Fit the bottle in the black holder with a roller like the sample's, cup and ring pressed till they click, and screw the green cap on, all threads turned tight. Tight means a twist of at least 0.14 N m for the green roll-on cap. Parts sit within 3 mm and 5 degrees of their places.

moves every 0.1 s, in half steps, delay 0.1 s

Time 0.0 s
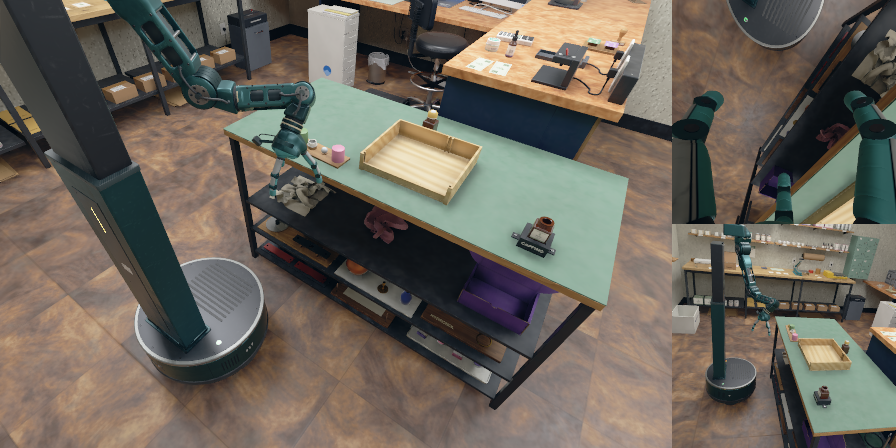C544 R475663472500600500556500583148t500416653i573542653m427542653e419601484

hold
R507502510500494500500t500506500i495497500m505497500
R517502523501482499500t500512500i490494500m510494500
R527504544501470499500t500511500i490494500m510494500
R535506562501458499500t500509500i491495500m509495500
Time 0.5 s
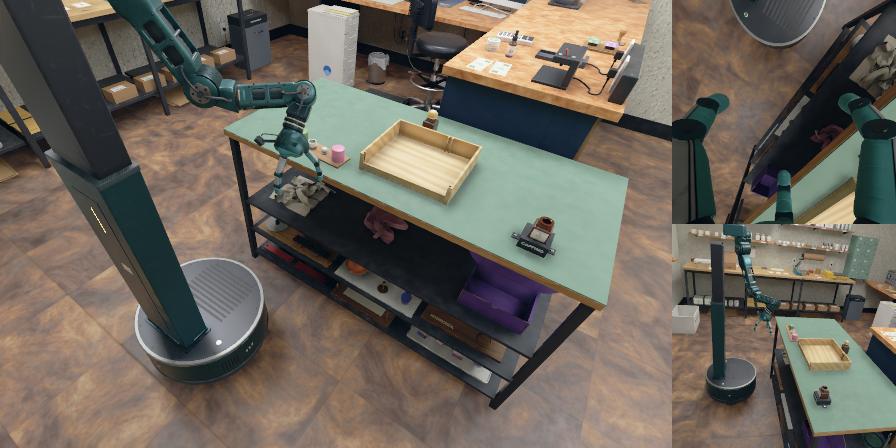C544 R479664478501600501542499591128t500427653i562536653m438536653e420601487

R540508580503448500500t500506500i491495500m509495500
R542508593503442500500t500505500i491495500m509495500
R538506606503436497500t500505500i491495500m509495500
R533506618503432497500t500507500i491495500m509495500
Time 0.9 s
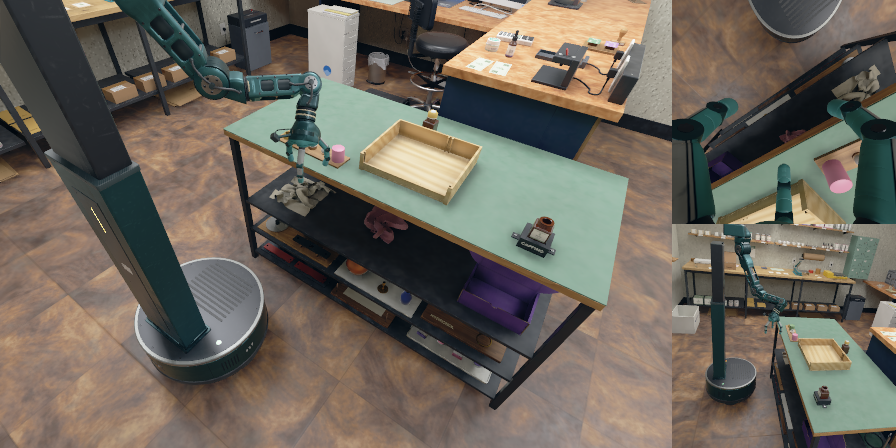C544 R488665499501600502498498600107t500435653i552530653m448530653e424598495

R526504625501430499500t500508500i491495500m509495500
R520502629500428500500t500508500i490494500m510494500
R507502629499430499500t500508500i490494500m510494500
R500502625500432497500t500508500i490494500m510494500
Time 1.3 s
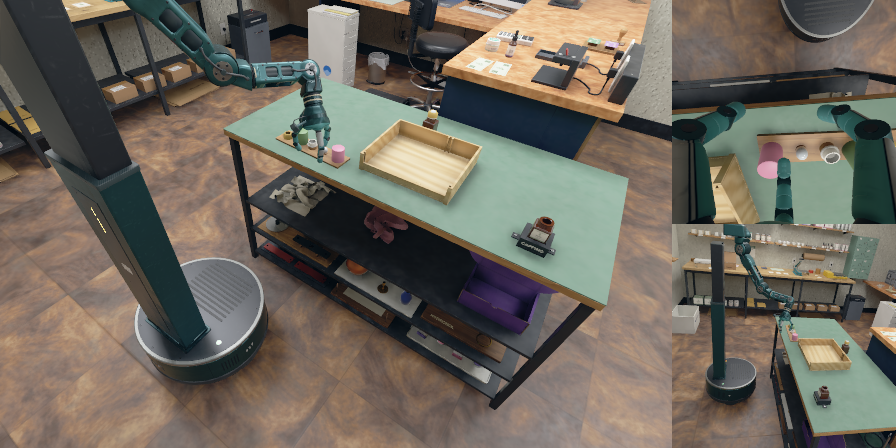C544 R491666523499600502454498589086t500444653i542524653m458524653e426593507

R492502615500438497500t500508500i490494500m510494500
R486500604499446499500t500509500i489494500m511494500
R487498585500456500500t500512500i495497500m505497500
R487500564500466500500t500512500i495497500m505497500
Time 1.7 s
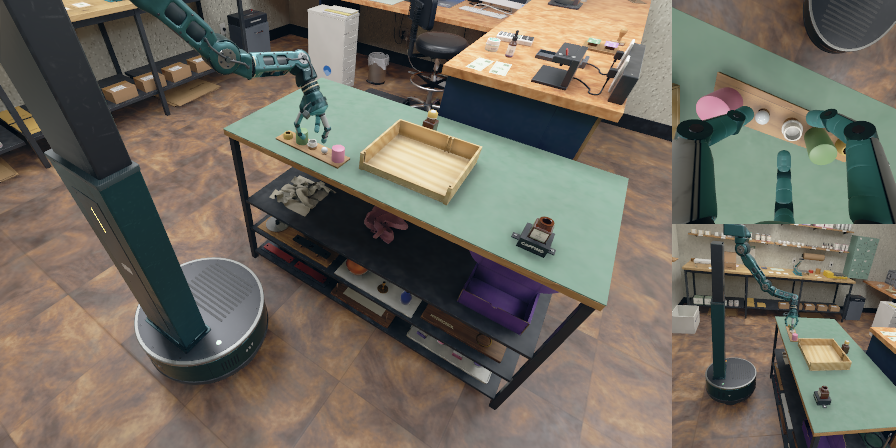C544 R488666546500600500422500562061t500455653i531518653m469518653e425590517

R490500540501478499500t500513500i497498500m503498500
R495500517t500505498i490495497m510494497
Rt500517494i476486489m524486489
Rt500505499i496497499m504497499
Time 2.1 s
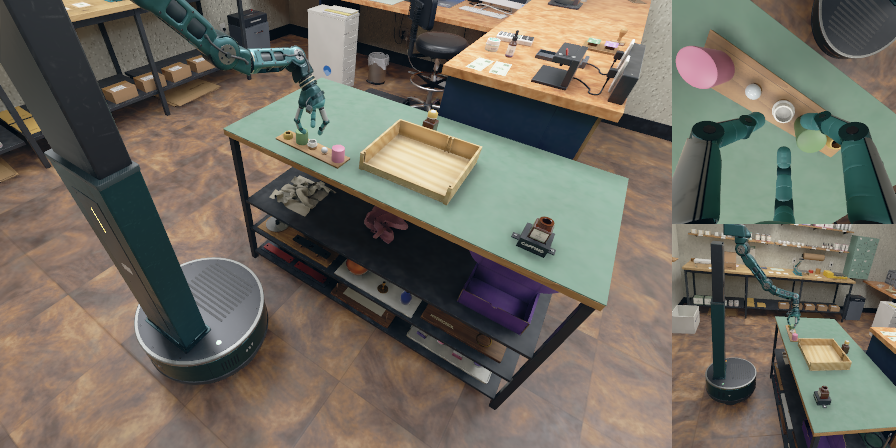C544 R487666551500600500416500554036t500468651i520512650m480512650e424589519

Rt500500502i507504503m493504503
Rt500494503
hold
hold
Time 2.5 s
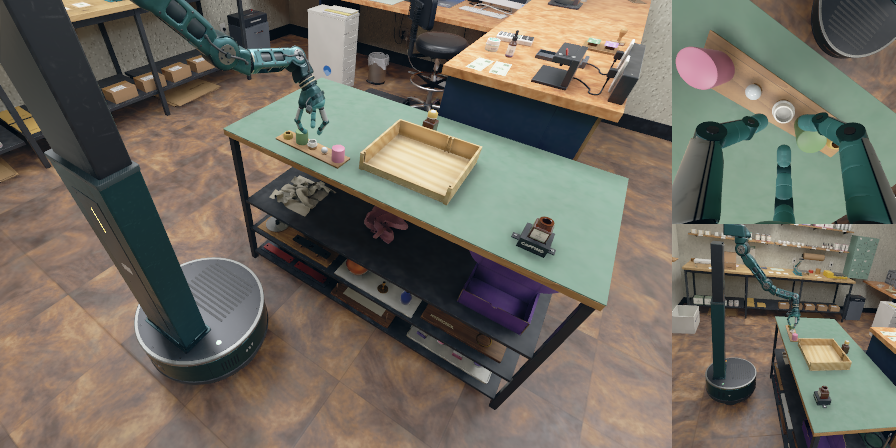C544 R487666551500600500416500555045t500468652i527515653m474515653e424589519

R500498500e499508499
Re497516497
Re496524496
Re496528496
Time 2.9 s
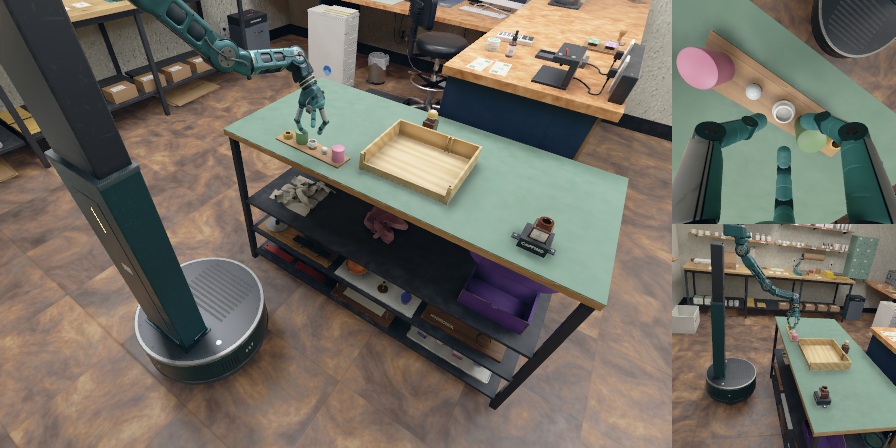C544 R487666551500600500416500555046t500468652i527516653m473515653e423592519

Re496530496
Re497534497
Re497538497
Re497540497
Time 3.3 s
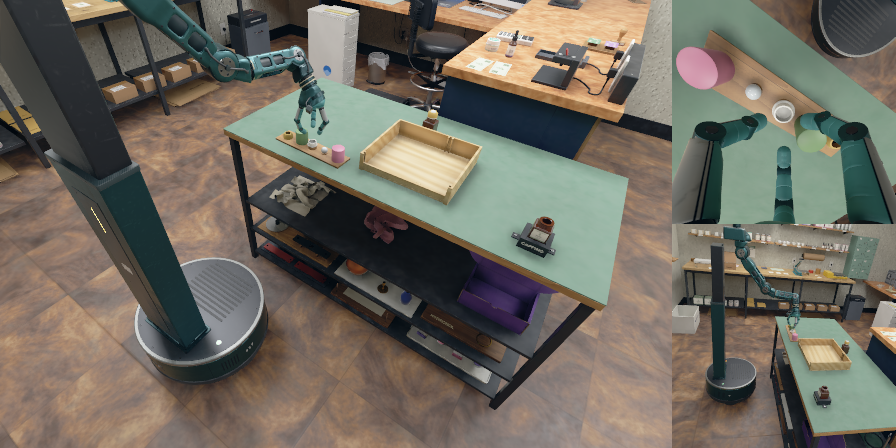C544 R487666551500600501416500555046t500468652i527516653m473515653e422600518

Re499540499
Re500540500
R500498500e500540500
Re501540501
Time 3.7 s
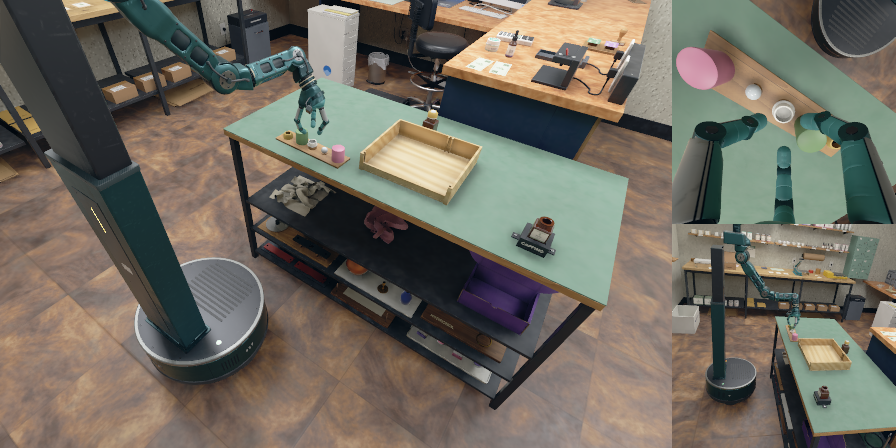C544 R487666551500600501416500555046t500468652i527516653m473515653e422608517

Re503538503
Re503536503
Re504536504
Re504536504
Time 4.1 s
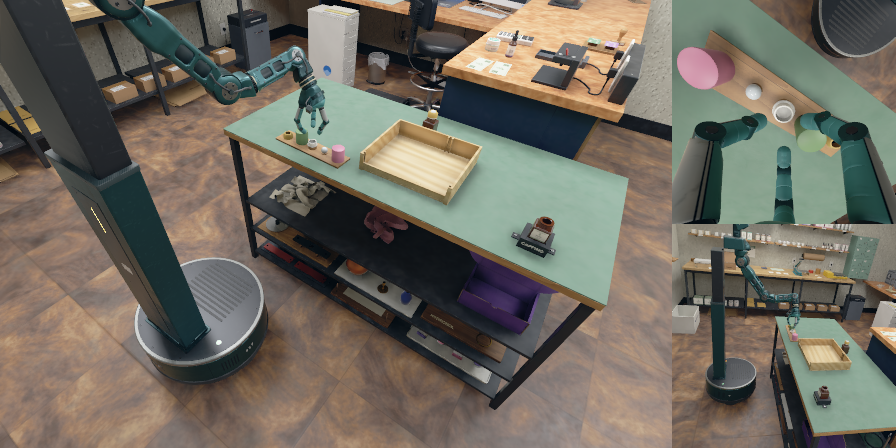C544 R487666551500600501416500555046t500468652i527516653m473515653e422617518

Re506536505
Re506534505
Re507534507
R500500500e507534507
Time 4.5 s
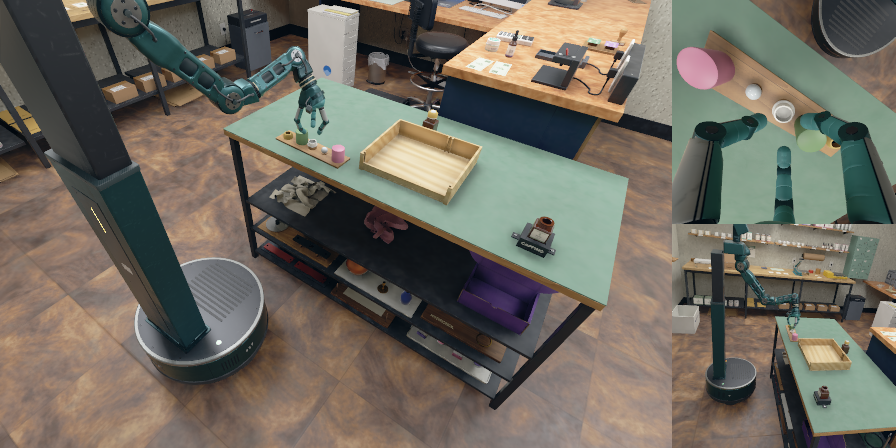C544 R487666551500600501416500555046t500468652i527516653m473515653e423624519

Re509534508
Re509530508
Re507524507
R501500499e506516505
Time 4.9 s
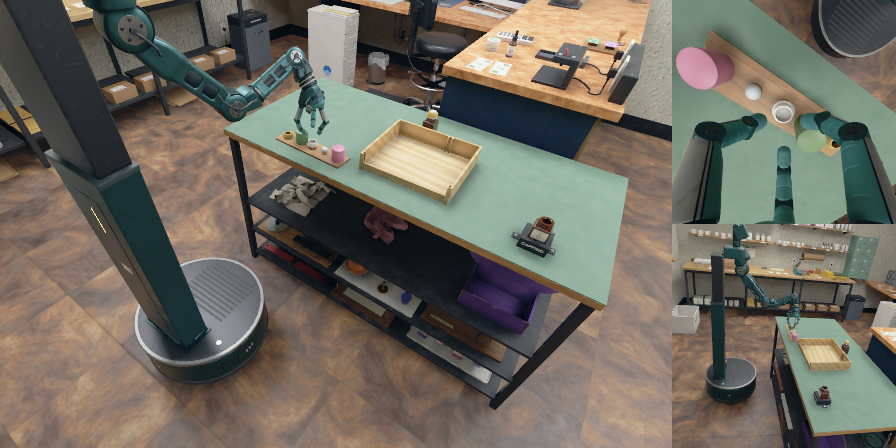C544 R487666551500600501416500555046t500468652i527516653m473515653e425631520

R501502499e504512504
R500502500e503508503
Re501506501
hold
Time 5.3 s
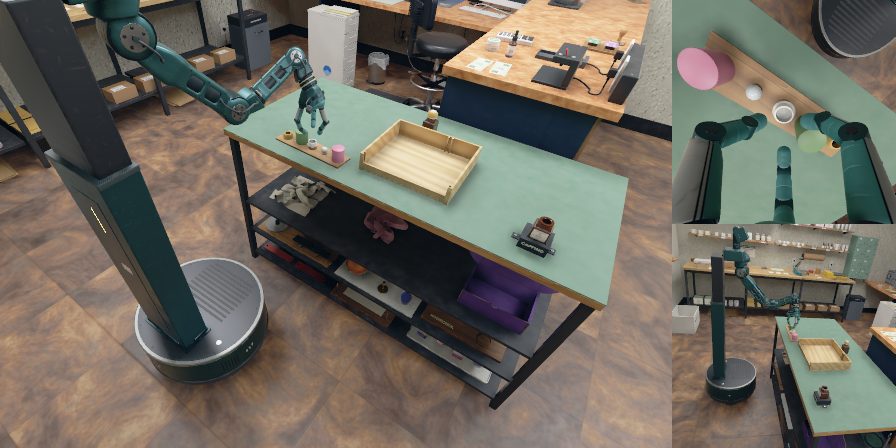C544 R487666551500600501416500555046t500468652i527516653m473516653e426633521

hold
hold
R501514499
R500528497
R500546497
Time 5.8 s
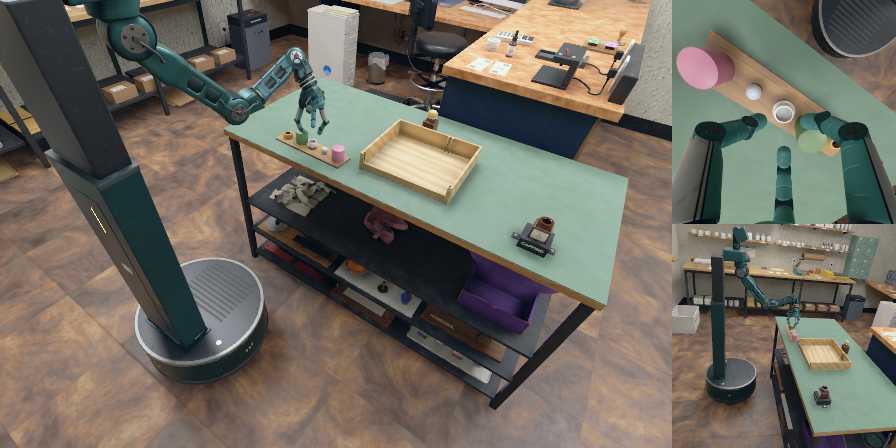C544 R487668551500600500416500555046t500468652i527516653m473516653e425634520

R500554500t500503500i497498500m503498500
R500548500t500505500i495497500m505497500
R500536500
R500518500t500505500i495497500m505497500
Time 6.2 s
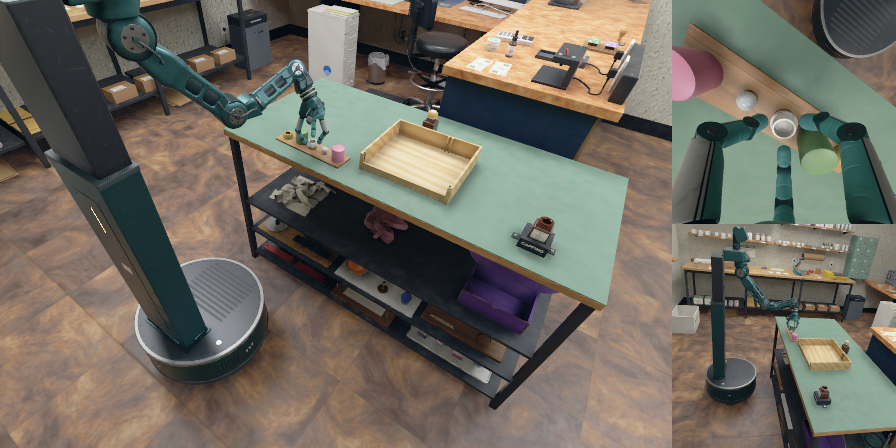C544 R487678550500600500416500555039t500472652i524514653m476514653e423636518

R500506500t500505500i495497500m505497500
Rt500505500i495497500m505497500
Rt500505500i498499500m501500500
R500498500t500501500i497498499m503498499
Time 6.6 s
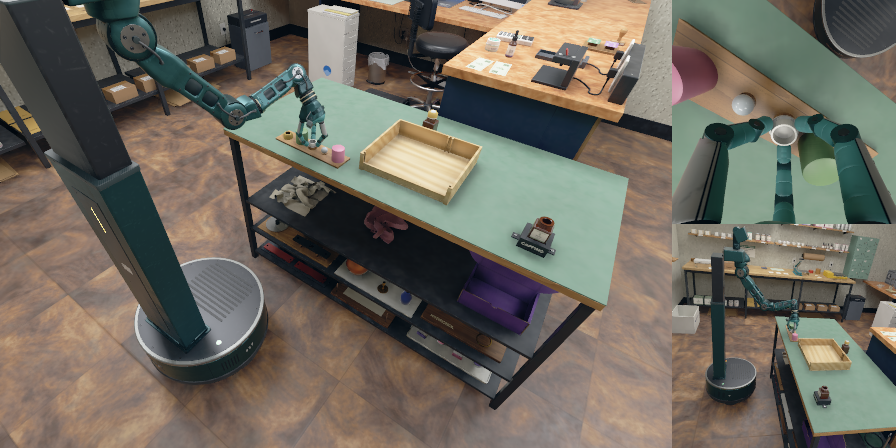C544 R487679550500600501416500555030t500477653i520512653m480512653e423636518

R500486500t500506497i490494495m510494495
R500468500t500507497i489494495m512493495
R502440504499496499500t500509496i487493494m513493494
R502420515499490501500t500509496i487492494m513493494
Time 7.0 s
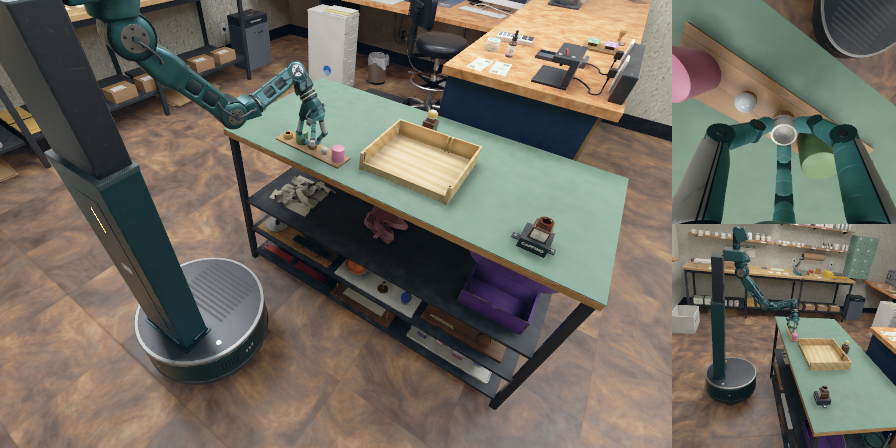C544 R487675550500600500416500554027t500478652i519511653m481511653e424635519

R509414546499472501500t500510496i486492493m514492494
R519422580500450500500t500511496i485491493m515492493
R524444607501434501500t500512495i484491492m516491492
R526462616501428501500i483490491m517491491
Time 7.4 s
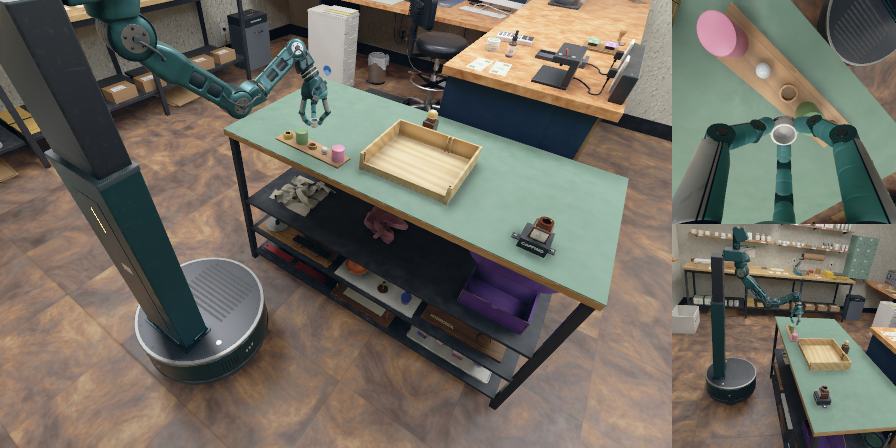C544 R490657563500600500405500530026t500478652i519511653m482511653e430624528

R524474609501432501500t500513494i482489490m518490490
R521480593503440500500
R514486567503456500500t500515493i480488489m519489489
R509492544503472500500t500516493i479488488m520488489
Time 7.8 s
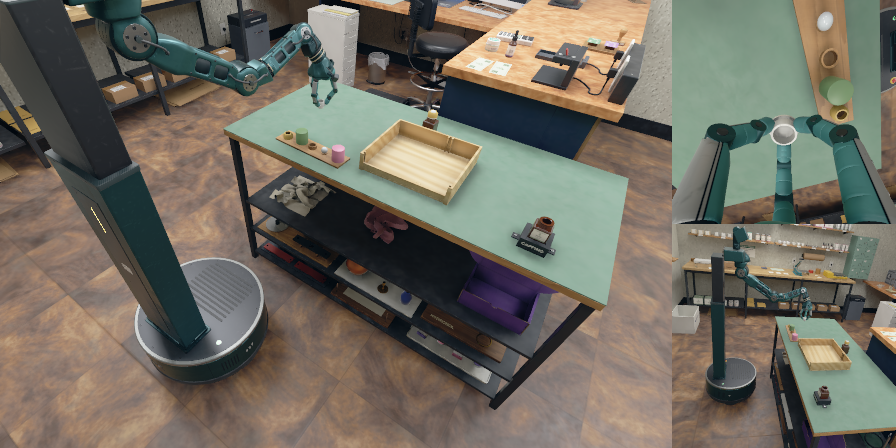C544 R495652584499600500401498484026t500478652i519511653m482510652e434611537

R505498521503486500500i478487487m521488488
R503500506501496499500t500517492i477487486m522487487
Rt500518492i476486486m523487487
Rt500519491i475486485m524486486
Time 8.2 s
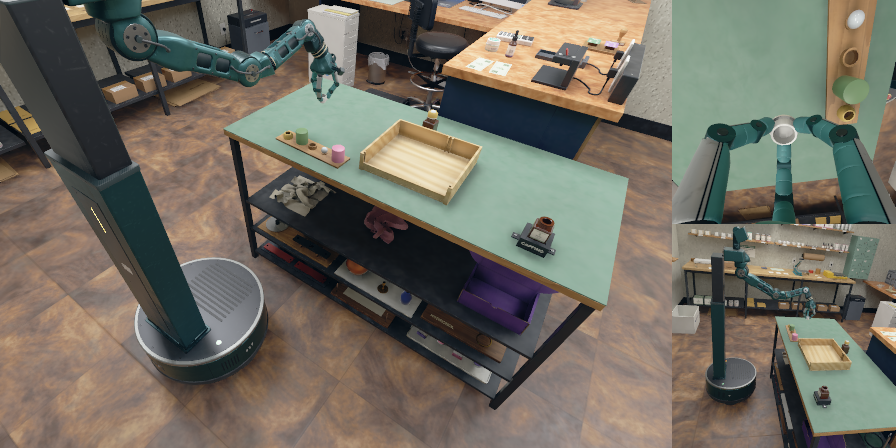C544 R496651588499600500403499475026t500479652i518511652m482510652e435609538

Rt500520490i474485484m525486484
B500500497
Rt500521489i473484482m527485483 B500500492
B500500486
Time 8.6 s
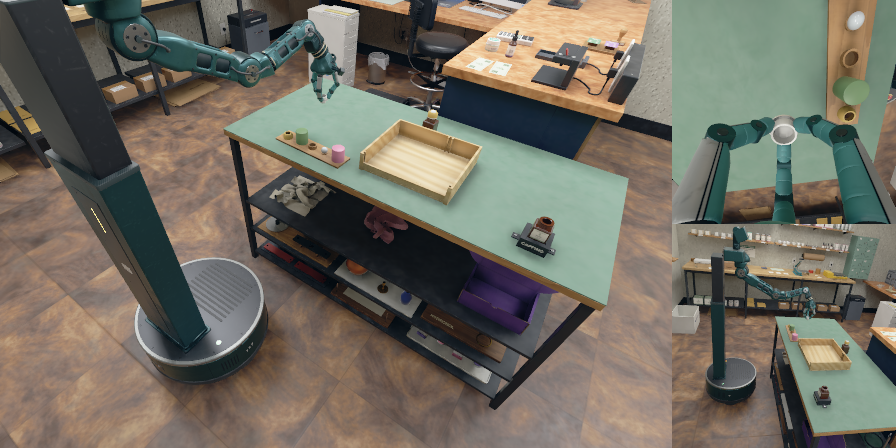C544 R497651587499600500403499476025t500479652i518511652m482510652e435610537

B500500481
B500500475
B500500469
R501500499 B500500464
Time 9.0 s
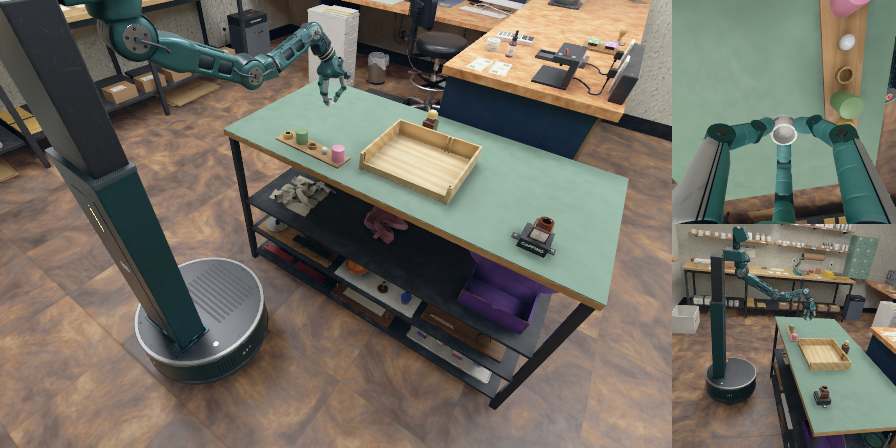C544 R505651578499600500402499483025t500479652i518511652m482510652e440610532

B500500460
B500500455
B500500450
B500500445
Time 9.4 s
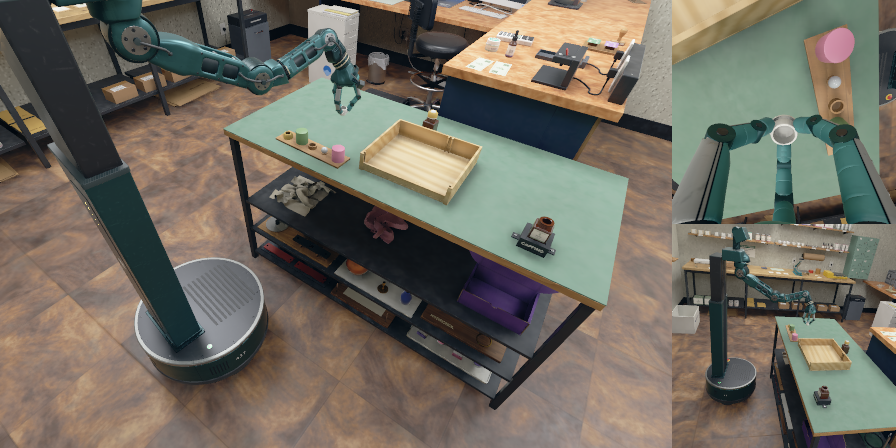C544 R519651559499600500400499496025t500479652i518511652m482510652e448609523

B500500441
R500500497 B500500437
B500500434
B500500430
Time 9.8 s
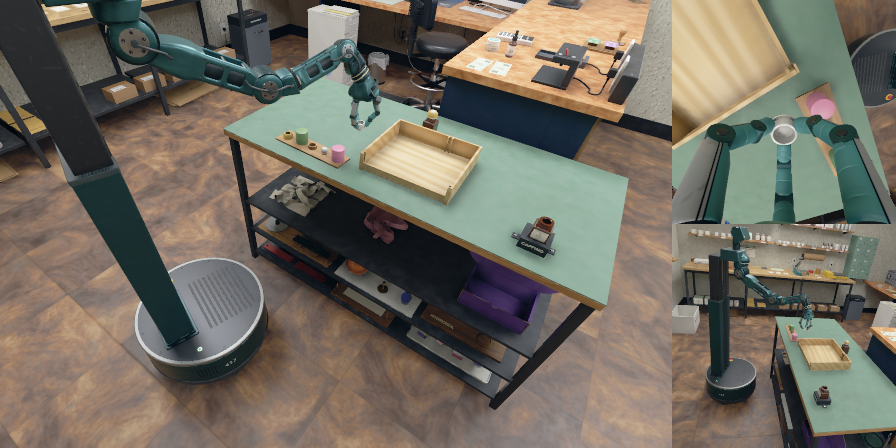C544 R533651530499600501401499514025t500479652i518511652m482510652e457610507

B500500427
B500500423
B500500421
B500500419
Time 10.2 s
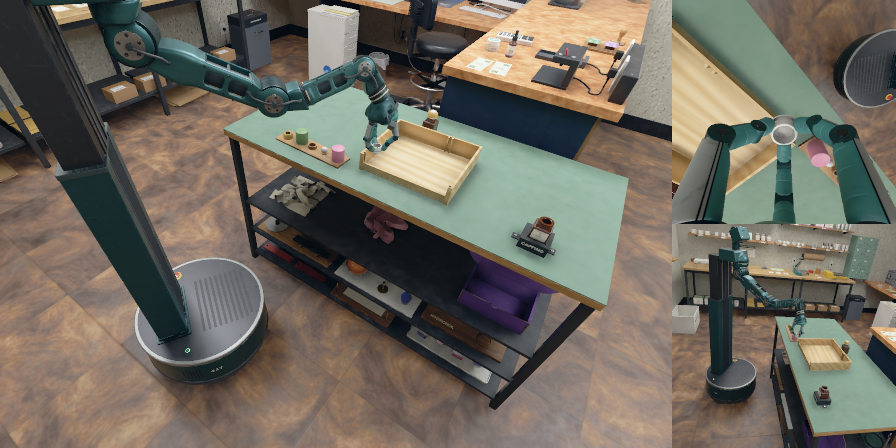C544 R543651492499600501407499536025t500479652i518511652m482510652e464610487

B500500416
B500500415
B500500413
B500500413
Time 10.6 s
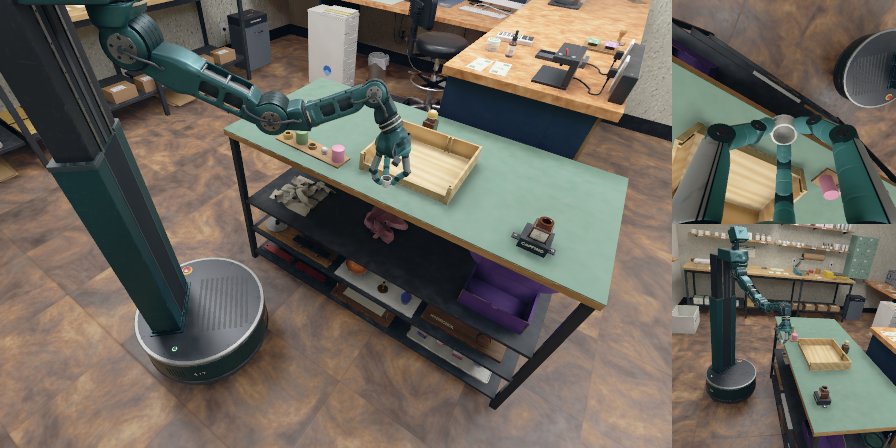C544 R544651448499600501419499558025t500479652i518511652m482510652e466610463

R500500497 B500500412
B500500412
R500498500 B500500412
B500500413
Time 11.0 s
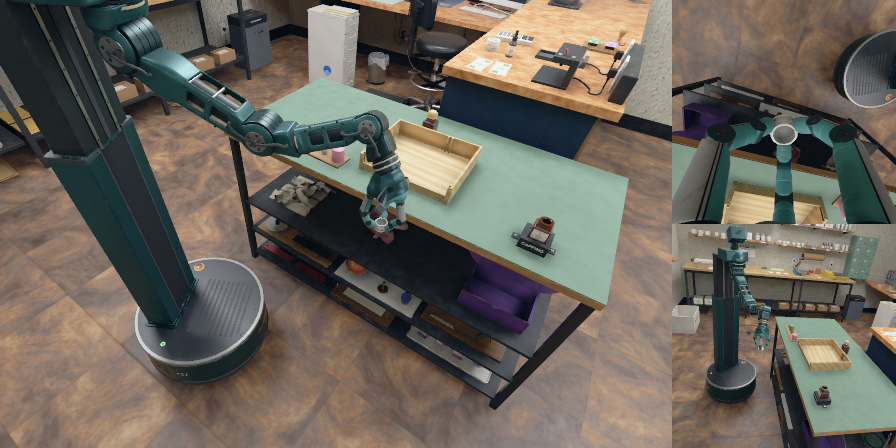C544 R533651403500600501437499578025t500479652i518511652m482510652e461609438

B500500414
B500500415
B500500417
B500500419
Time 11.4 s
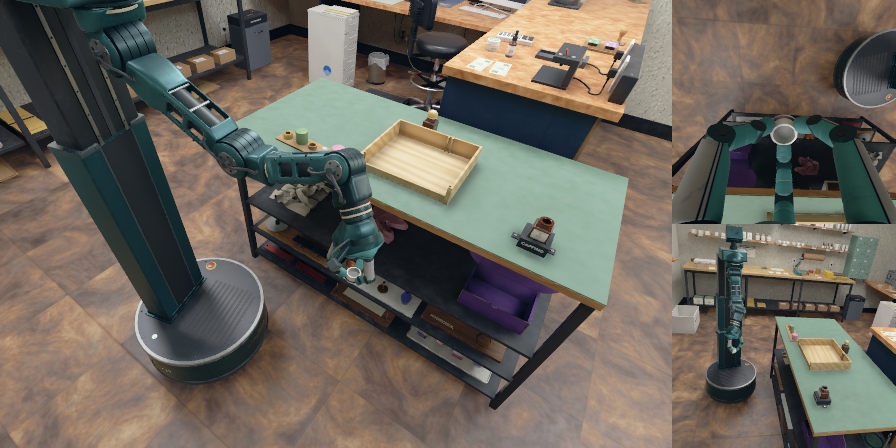C544 R512651364500600501458499591025t500479652i518511652m482510652e451609416

B500500421
B500500424
B500500427
B500500431
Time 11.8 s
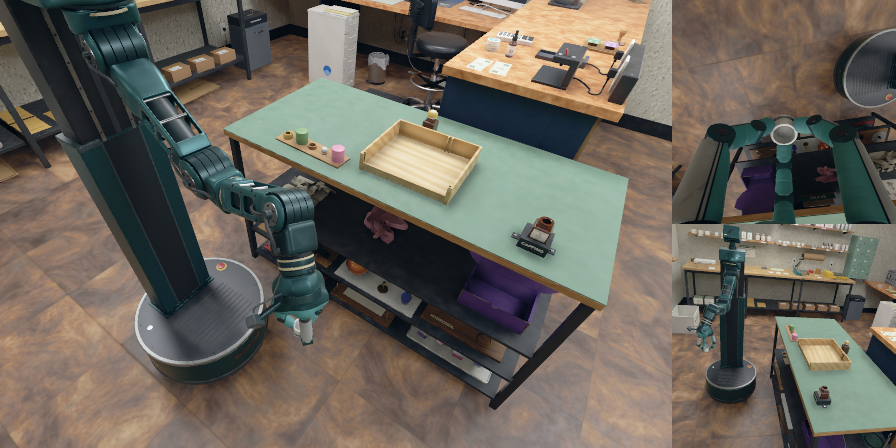C544 R485651335500600501480499598025t500479652i518511652m482510652e438609399

B500500434
R501500501 B500500438
B500500442
Ri473484483m527485483 B500500447
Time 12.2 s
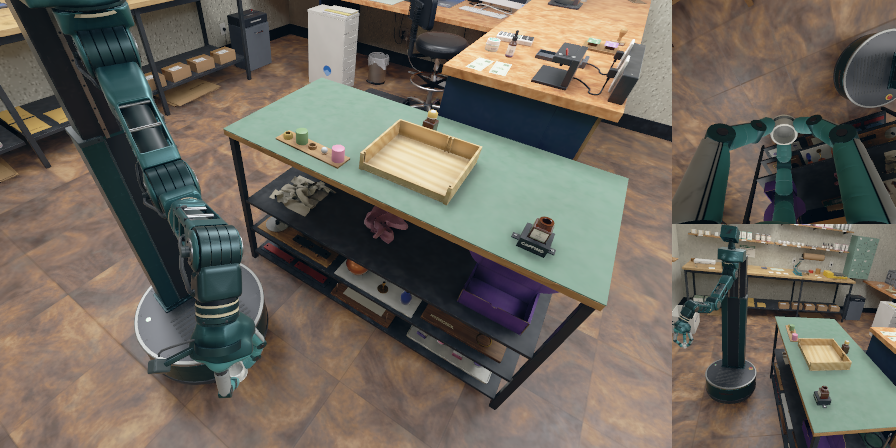C544 R458651316501600501499499600025t500479652i518511652m482510652e424609388

B500500452
R501500501 B500500456
B500500461
B500500466
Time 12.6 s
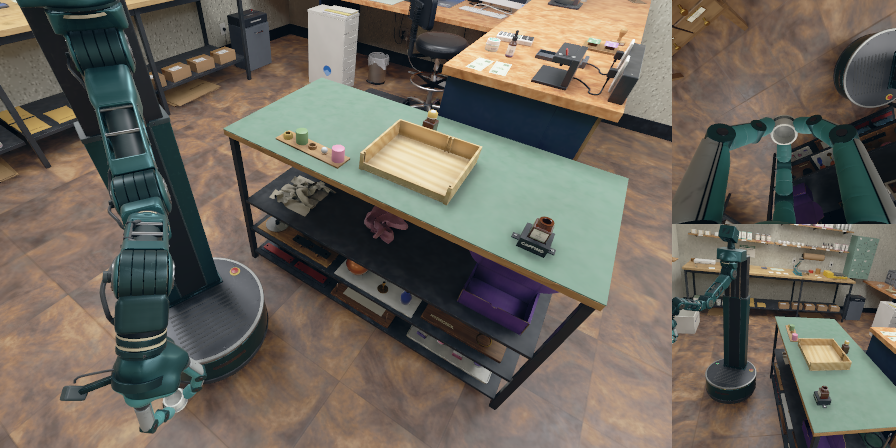C544 R437651306501600501512499599025t500479652i518511652m482510652e413609381

B500500472
B500500477
R501500501 B500500483
R503500503 B500500488
